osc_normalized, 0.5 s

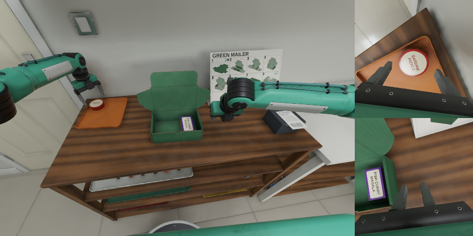R 542 -217 109, 43 -1 -90, -2 -100 0, 31. L 793 412 66, 0 0 -100, 79 -62 0, 98. Base. Head -5 45. Camera 137 -7 528, 70 -6 -71, -8 -100 0

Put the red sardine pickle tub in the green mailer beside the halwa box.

[0.000, 0.000, 0.000, 0.000, 0.000, 0.000, 0.44, -0.005, 0.002, -0.243, -0.001, -0.001, 0.049, -0.76, 0.000, 0.000, 0.000, 0.000, 0.000]
